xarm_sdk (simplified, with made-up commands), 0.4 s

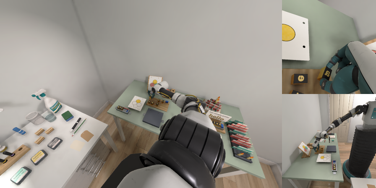R 381 -646 854, 0 0 -100, 97 -24 0, 11, tips 15 29 124, 15 67 125, 7 43 70, -10 40 62, -21 40 56. Base. Head -51 44. Camera 44 -71 1531, 45 -56 -70, -78 -63 0
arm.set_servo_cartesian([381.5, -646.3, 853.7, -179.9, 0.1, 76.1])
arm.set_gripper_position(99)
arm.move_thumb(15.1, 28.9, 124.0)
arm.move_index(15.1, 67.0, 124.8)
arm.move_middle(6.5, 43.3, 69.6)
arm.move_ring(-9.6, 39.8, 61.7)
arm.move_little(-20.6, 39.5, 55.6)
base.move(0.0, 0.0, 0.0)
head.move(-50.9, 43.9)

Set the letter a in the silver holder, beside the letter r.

arm.set_servo_cartesian([410.1, -577.6, 876.6, -180.1, -0.2, 61.0])
arm.set_gripper_position(0)
arm.move_thumb(15.9, 40.2, 120.5)
arm.move_index(16.4, 57.0, 122.3)
arm.move_middle(6.6, 43.3, 64.8)
arm.move_ring(-9.5, 40.7, 57.1)
arm.move_little(-20.9, 40.3, 52.5)
